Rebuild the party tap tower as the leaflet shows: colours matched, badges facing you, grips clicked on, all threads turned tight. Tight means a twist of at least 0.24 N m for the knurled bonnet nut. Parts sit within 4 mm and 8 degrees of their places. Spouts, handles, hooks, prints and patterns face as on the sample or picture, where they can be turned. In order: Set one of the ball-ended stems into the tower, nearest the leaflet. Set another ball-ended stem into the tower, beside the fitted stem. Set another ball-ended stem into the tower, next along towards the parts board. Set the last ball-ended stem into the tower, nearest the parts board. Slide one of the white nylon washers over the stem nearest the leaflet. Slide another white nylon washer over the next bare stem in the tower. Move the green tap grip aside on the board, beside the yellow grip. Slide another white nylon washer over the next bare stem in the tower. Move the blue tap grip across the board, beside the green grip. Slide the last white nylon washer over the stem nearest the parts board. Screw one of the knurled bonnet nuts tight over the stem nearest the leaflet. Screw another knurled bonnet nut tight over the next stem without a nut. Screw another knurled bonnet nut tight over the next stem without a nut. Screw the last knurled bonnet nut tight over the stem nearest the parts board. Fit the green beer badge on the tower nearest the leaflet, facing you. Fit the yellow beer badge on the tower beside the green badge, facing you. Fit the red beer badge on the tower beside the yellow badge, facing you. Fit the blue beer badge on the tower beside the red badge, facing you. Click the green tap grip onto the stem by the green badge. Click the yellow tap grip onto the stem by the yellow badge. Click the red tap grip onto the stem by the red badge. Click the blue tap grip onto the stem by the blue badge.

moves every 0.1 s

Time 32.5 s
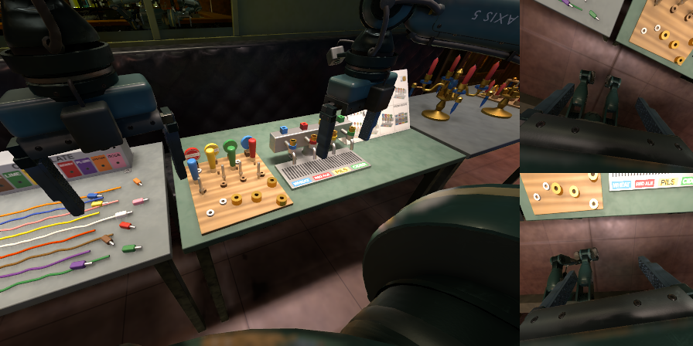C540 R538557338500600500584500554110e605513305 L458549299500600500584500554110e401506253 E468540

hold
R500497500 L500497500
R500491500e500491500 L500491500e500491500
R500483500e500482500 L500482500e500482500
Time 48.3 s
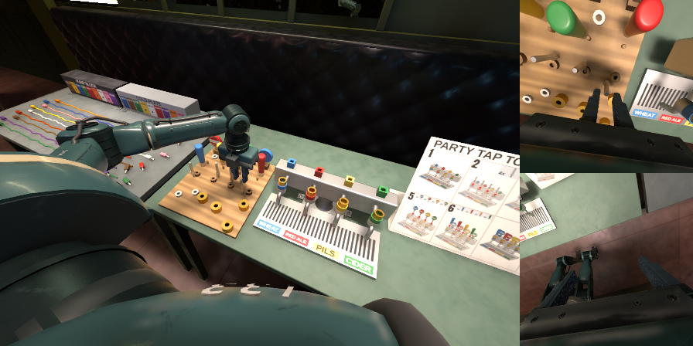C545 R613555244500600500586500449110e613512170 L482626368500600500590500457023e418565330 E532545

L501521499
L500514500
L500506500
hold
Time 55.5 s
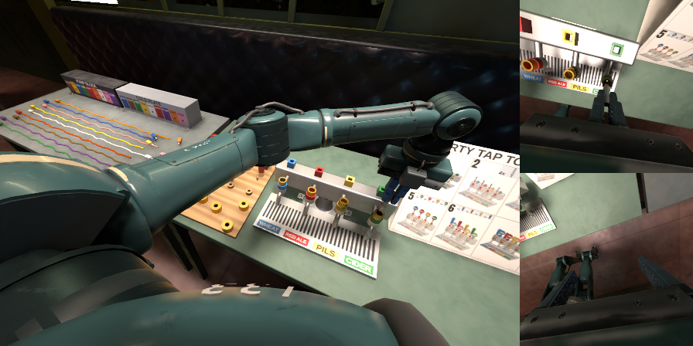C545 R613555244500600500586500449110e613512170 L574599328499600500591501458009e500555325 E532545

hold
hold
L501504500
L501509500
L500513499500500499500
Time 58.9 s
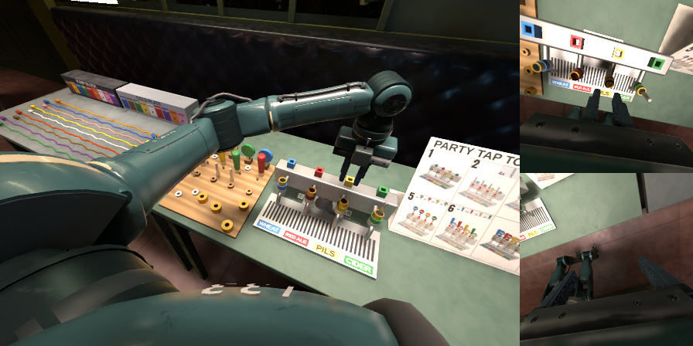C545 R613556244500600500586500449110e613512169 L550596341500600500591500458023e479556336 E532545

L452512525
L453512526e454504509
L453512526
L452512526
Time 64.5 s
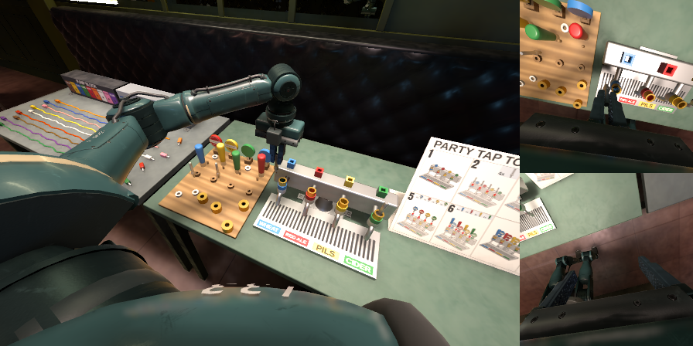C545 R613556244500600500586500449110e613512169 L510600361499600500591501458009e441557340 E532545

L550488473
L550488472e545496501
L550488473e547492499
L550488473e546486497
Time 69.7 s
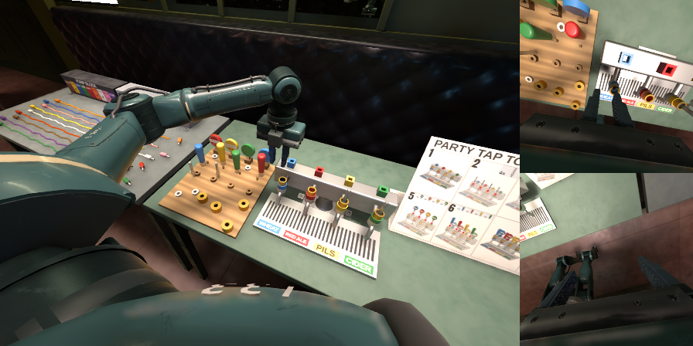C545 R613555244500600500586500449110e613512170 L508602362500600500591500458023e439555340 E532545

L450513527
L450513527e465496490
L451513527
L451513526
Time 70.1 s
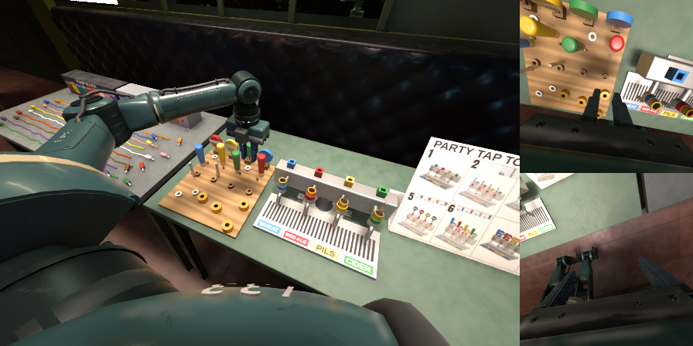C545 R613556244500600500586500449110e613512170 L490607372500600500591499458023e424555335 E532545

L451513527
L451513527
L454514525
L458516522500500501500
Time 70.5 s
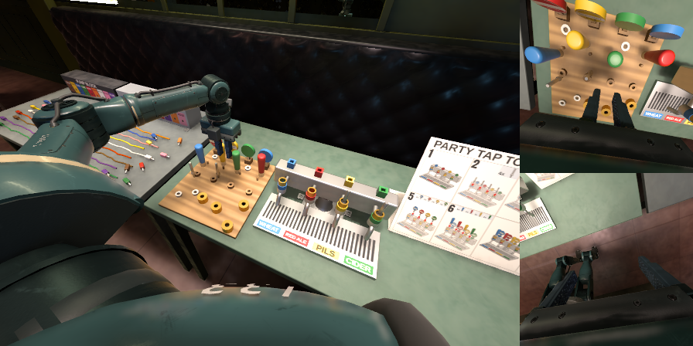C545 R613556244500600500586500449110e613512169 L469613383501600499591499458023e415555331 E532545

L468519517
L479521511
L489517506
L496512502
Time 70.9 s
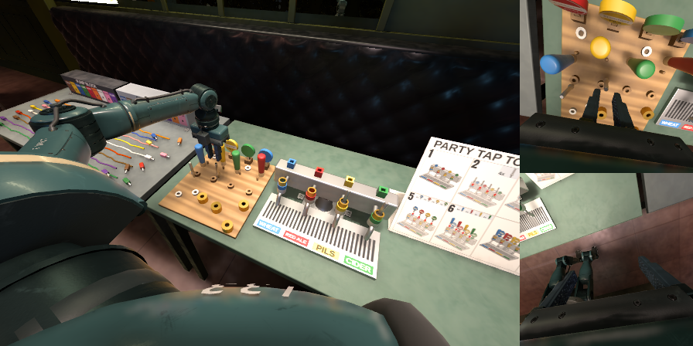C545 R613556244500600500586500449110e613512169 L459621388500600499591499458023e413556330 E532545

L500506501
hold
hold
hold
L500506499
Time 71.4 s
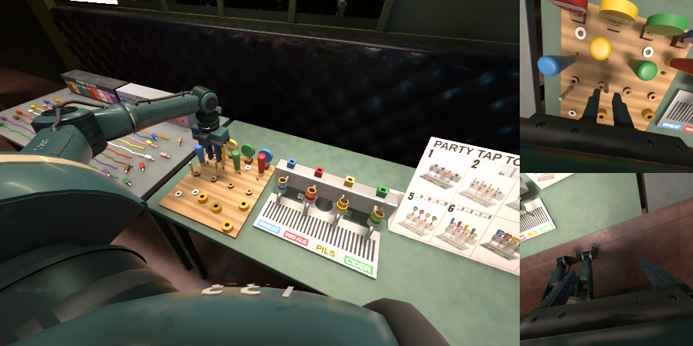C545 R613556244500600500586500449110e613512170 L459622388500600500591500458023e413557330 E532545

L500513500
L500521500e503505500
L501524500e504505501
L500520499
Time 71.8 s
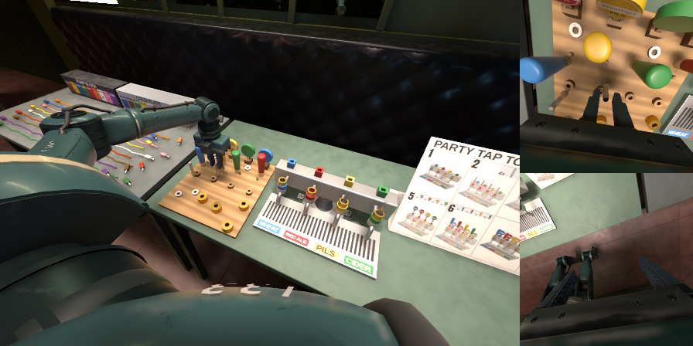C545 R613556244500600500586500449110e613512169 L459631388500600499591500458023e415559330 E532545

L500512500
L500505500
L500502500
hold
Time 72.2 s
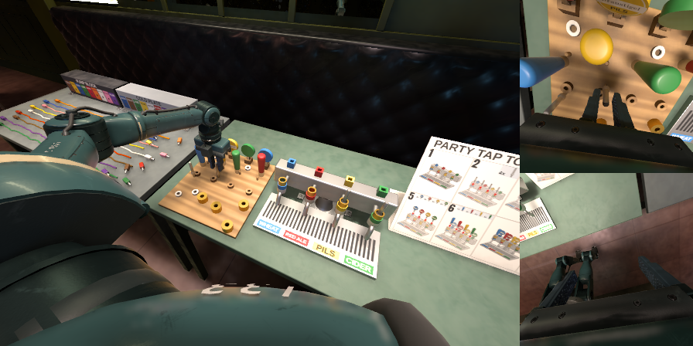C545 R613555244500600500586500449110e613512170 L459633388500600500591500458023e415560330 E532545

L500500500500500500477
hold
hold
hold
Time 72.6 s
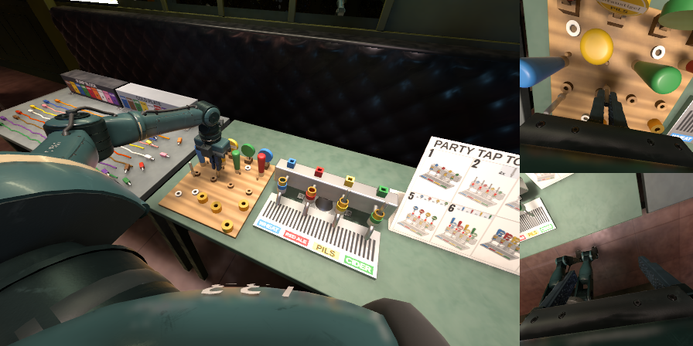C545 R613555244500600500586500449110e613512170 L459633388500600500591500458009e415560330 E532545

hold
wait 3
L500493500
L501485500
L504471498
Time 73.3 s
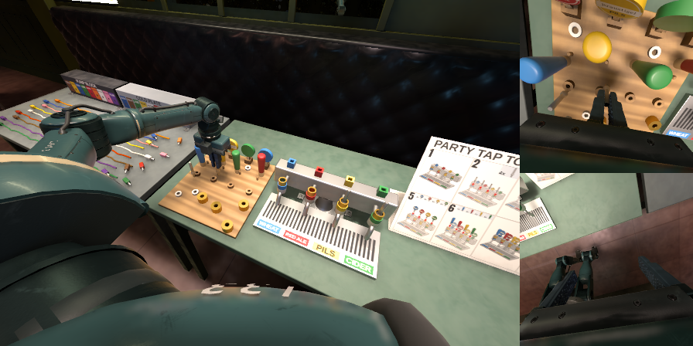C545 R613555244500600500586500449110e613512169 L460629388500600500591500458009e415559330 E532545

L510461495
L522460488
L535467481500500500500
L544476476
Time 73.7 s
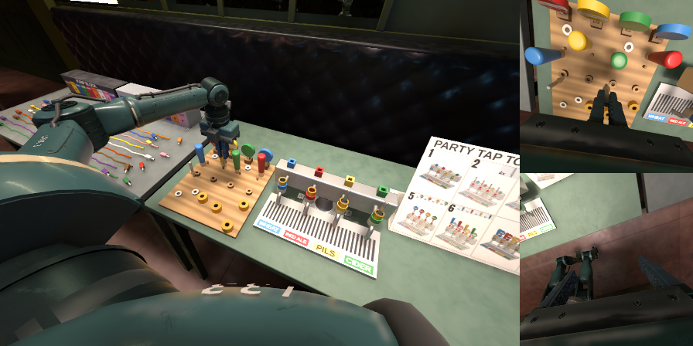C545 R613555244500600500586500449110e613512170 L470613382500600500591500458009e414555331 E532545

L548481474e517498509
L549483473e522498511
L549483472e524498511
L548483473
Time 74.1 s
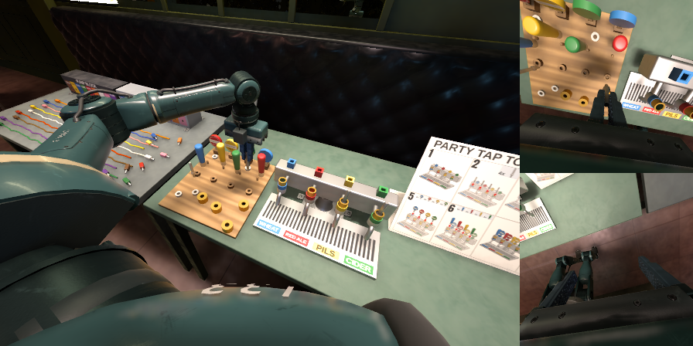C545 R613556244500600500586500449110e613512170 L491606371499600500591501458009e423554335 E532545

L548483473
L548483473
L549483473
L549483473
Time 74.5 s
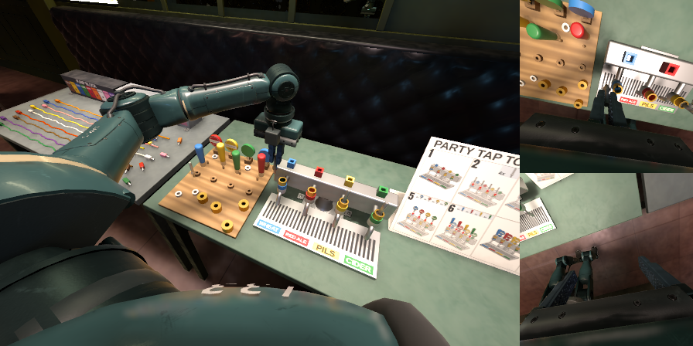C545 R613556244500600500586500449110e613512170 L511599360499600500591501458009e438555340 E532545

L548484473
L546486474e540495503
L542490476e538495501
L533501481e530499499
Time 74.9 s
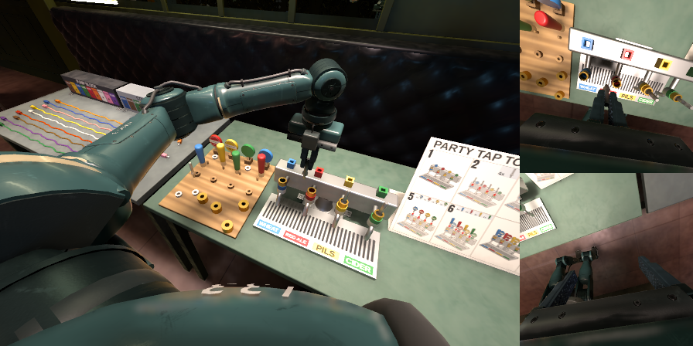C545 R613556244500600500586500449110e613512170 L530594349499600500591501458009e455553342 E532545

L523512487
L512515494
L504512498
L500506500
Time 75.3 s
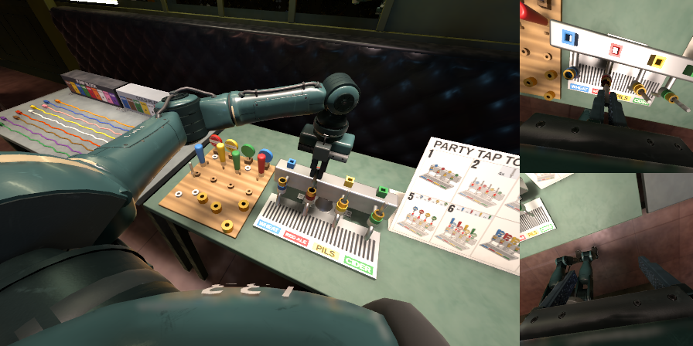C545 R613556244500600500586500449110e613512169 L535600347499600500591501458009e461555341 E532545

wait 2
L500500500
hold
L500504500
L500508500
